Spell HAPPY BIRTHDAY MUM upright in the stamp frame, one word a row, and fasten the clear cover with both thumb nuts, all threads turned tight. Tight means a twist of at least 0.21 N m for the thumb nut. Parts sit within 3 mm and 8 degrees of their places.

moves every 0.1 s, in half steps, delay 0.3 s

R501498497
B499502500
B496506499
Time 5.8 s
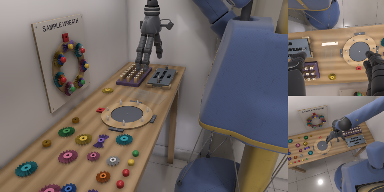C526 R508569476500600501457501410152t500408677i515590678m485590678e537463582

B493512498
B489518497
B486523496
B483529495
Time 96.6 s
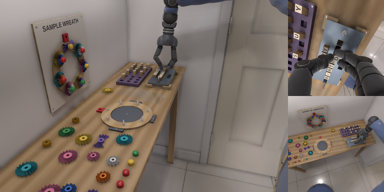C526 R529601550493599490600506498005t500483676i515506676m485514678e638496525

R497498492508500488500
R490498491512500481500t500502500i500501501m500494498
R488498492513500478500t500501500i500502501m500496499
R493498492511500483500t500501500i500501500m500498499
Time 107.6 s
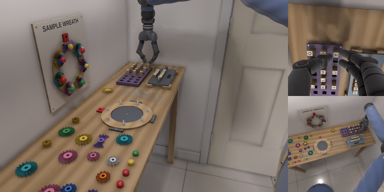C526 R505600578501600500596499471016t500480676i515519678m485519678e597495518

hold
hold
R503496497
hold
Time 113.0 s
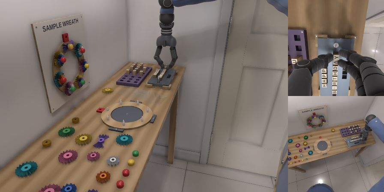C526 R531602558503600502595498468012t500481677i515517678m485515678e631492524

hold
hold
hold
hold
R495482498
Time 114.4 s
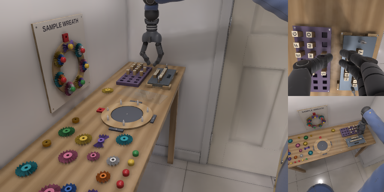C526 R508598562502600500595498470016t500480677i515519678m485519678e610491520

R463508505
R484512502
R497506499
hold
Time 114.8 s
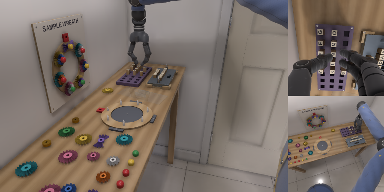C526 R492599565501600500596499471016t500480677i515519678m485519678e590493515

hold
hold
R501504497
R501512497500502500500
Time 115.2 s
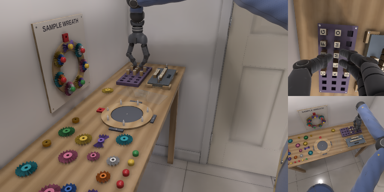C526 R491600565501600500596499471016t500480677i515519678m485519678e587495514

R501514497
R501512497t500504500i500496500m500496500
R499506498t500505500i500495500m500495500
Rt500505500i500495500m500495500
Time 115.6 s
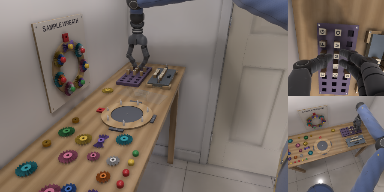C526 R491603565501600500596499471016t500480677i515519678m485519678e587496515

Rt500501500i500495500m500499500
Rt500503499i500498499m500498499
Rt500506497i500497498m500495498
R499492498t500505498i500498499m500497499
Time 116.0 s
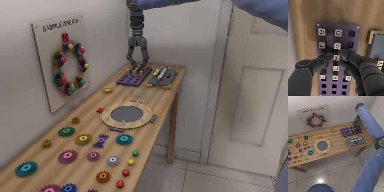C526 R491604565501600500596499471010t500483677i515515679m485516679e587497515

R499476498i500498499m500497499
R500460496
R507448491
R516448486501500502500
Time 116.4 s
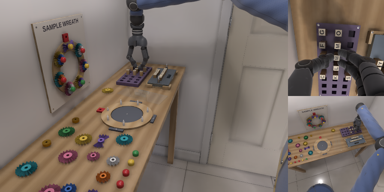C526 R491604565501600500596499471008t500484676i515515678m485516678e587497515

R537464473498500505500
R561482458496500506500m500496498e584488526
R576492446496500506500
R582496440494500507500t500505498i500497499m500495498
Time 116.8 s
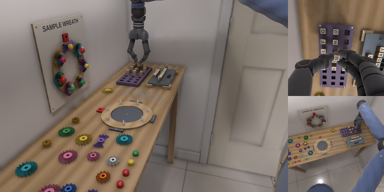C526 R493594563499600500596501471008t500484676i515515678m485516678e591492515

R584498439492500507500
R582498440492498507500
R583498442494498507500e610520515
R579498443494500507500t500505498e603520509
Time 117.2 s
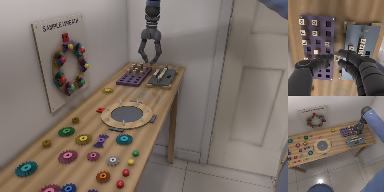C526 R510593552494600498595505470008t500484676i515514678m485516678e616490521

R569498449493500505500
R553502459493500505500
R535510474
R520518486
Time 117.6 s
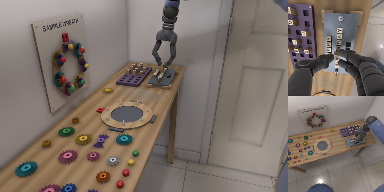C526 R527593540489599494595509471008t500484676i515514678m485516678e642493524

R508520493
R502518495
R500508496498498501500
hold
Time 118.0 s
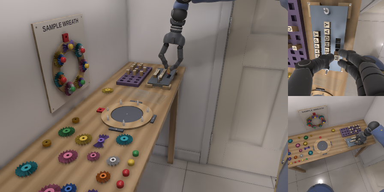C526 R534596536487599492595510470008t500484676i515514678m485516678e653498525

R501496497500500500500
hold
hold
hold
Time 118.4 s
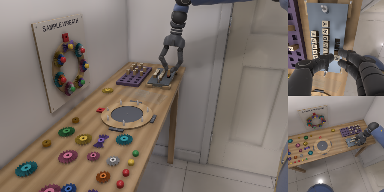C526 R534598536487599491595510471008t500484676i515514678m485516678e653499525

R501498497500498500500
R501504497502494499500
R499508498502490499500
R499506496502492499500
R499506496
R499506496
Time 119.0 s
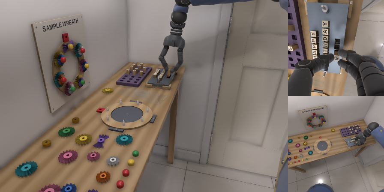C526 R534599536487599491596510473008t500484676i515514678m485516678e653499525

R501504497
R504502499
R504500499
R501500497504500494500
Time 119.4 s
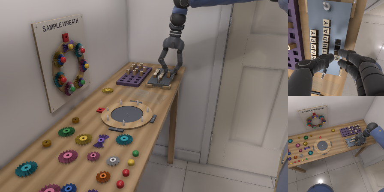C526 R534601535488599492597510477008t500484676i515514678m485516678e651500526

R495500493510500486500e450476497
R490500491512500481500e432468495
R488498492514500480500i500497499e425472494
R493498494510500486500t500502499i500498499m500498499e445482495
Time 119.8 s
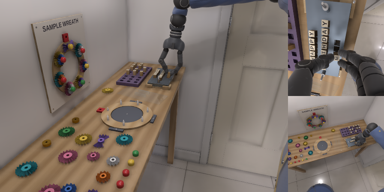C526 R534602536490599493597508477008t500484676i515514678m485516678e650500526

R496496495504500492500t500499500i500501500m500501500
R501496497501500497500t500498500i500502500m500502500
Rt500497500i500503500m500503500
Ri500503500
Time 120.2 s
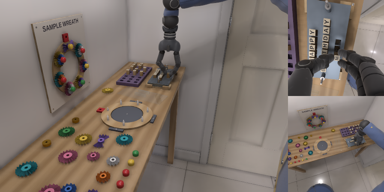C526 R533603535502600501597498477008t500484676i515514678m485516678e637493524

hold
hold
hold
hold
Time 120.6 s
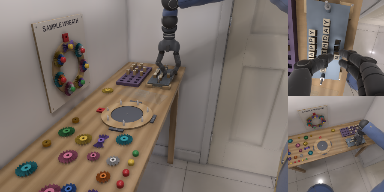C526 R533603535504600501597497477013t500482676i515517678m485519678e636492524

Rt500498500
R501494497
R499482498
R494470502i500501500e493476492
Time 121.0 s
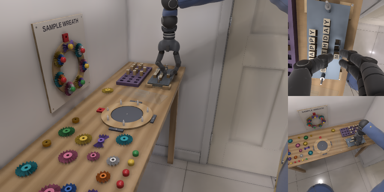C526 R533603535504600501597497477014t500482676i515518678m485519678e636492524

R478472515e472464487
R462480529501502502500t500500501e456478491
R446490545501504502500e440496494
R438496557501504502500e428504495
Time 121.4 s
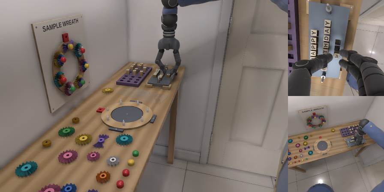C526 R532600535503600501597497477016t500480676i515518678m485519678e636490523

R432498559501504502500e423508492
R432496557501504502500e419508489
R437496553501504502500
R442496549501504504500
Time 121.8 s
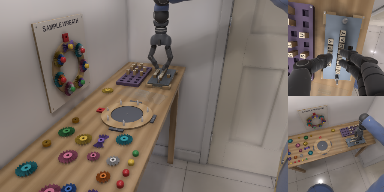C526 R521597545503600501597497475016t500480677i515519678m485519678e623486521

R451502541
R463506533
R481510518503502501500
R493510505
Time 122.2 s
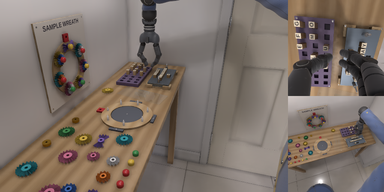C526 R506597557502600500596498472016t500480677i515519678m485519678e606488518

R499504498
hold
hold
R501498497
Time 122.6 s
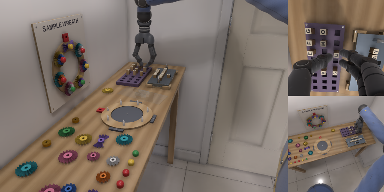C526 R500600562501600500596499471016t500480677i515519678m485519678e599490517

R501506497
R501512497
R502514499
R501510497t500505500i500496500m500496500
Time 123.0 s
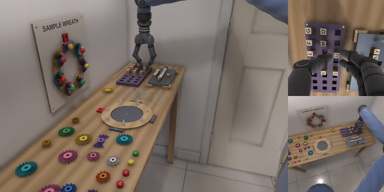C526 R500600562501600500596499471016t500480677i515519678m485519678e599491517

R501504497t500506500i500495500m500495500
R499500498t500506500m500495500
Rt500501500i500499500m500499500
Rt500504498i500498499m500498499
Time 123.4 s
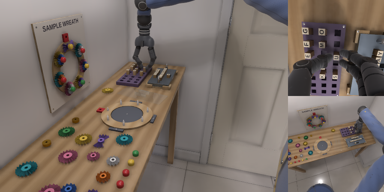C526 R500604562501600500596499471015t500481677i515518678m485519678e599493518

Rt500506497i500496498m500495498
R501492497t500507497
R499476498i500495498
R500460496i500496499m500494498
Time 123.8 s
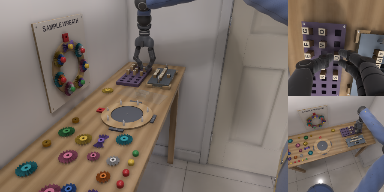C526 R500604562501600500596499471010t500484677i515516678m485516678e599493518

R505448492
R517446487498500501500
R540462475497500503500e552484508
R561484458496500506500e591496520
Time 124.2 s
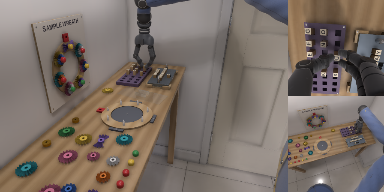C526 R500600562501600500596500471008t500485676i515515678m485516678e599491517

R577494450495500508500e612508525
R584496445493500509500e624516522
R584496443491500510500e622524519
R580498445491500510500e616530514
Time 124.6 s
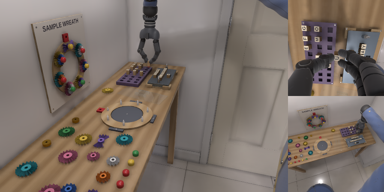C526 R509593557498600499596502471008t500485676i515515678m485516678e613486519

R570500453492498507500e597528509
R556500462493498505500
R535510474
R519518487496500501500
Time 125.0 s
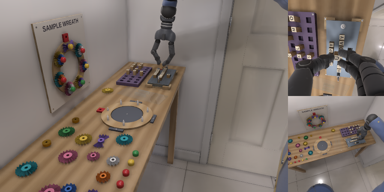C526 R527593546490599495595508470008t500485676i515514678m485516678e641490523

R506520493498500501500
R503516497
hold
R501500497
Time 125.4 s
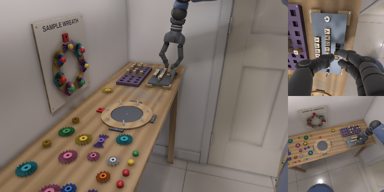C526 R535595540487599492595510471008t500485676i515514678m485516678e653495524

hold
hold
hold
R500500496500496500500
R499506496500492500500
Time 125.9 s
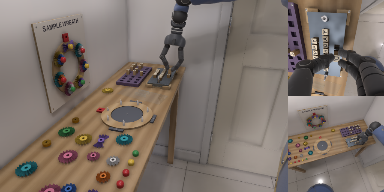C526 R536598541487599491595510471008t500485676i515514678m485516678e653496525

R499508498500494500500
R499506498
R499504496500498500500
R499504496
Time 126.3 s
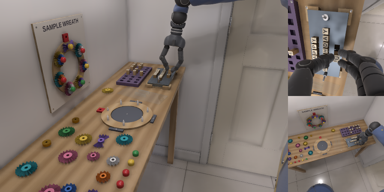C526 R535600540488599491596509474008t500485676i515514678m485516678e652496525

R501502497
R504500499
R504500499503500497500
R496500495508500488500
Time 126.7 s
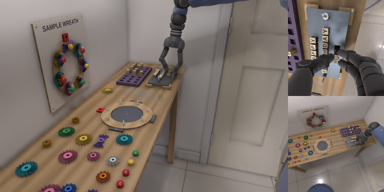C526 R535601540488599490596509475008t500485676i515514678m485516678e652497525

R490500491512500481500
R488500492513500478500e423468492
R493498492511502483500t500503499i500498500m500496499e437472491
R497496492505500492500t500501500i500499500m500499500
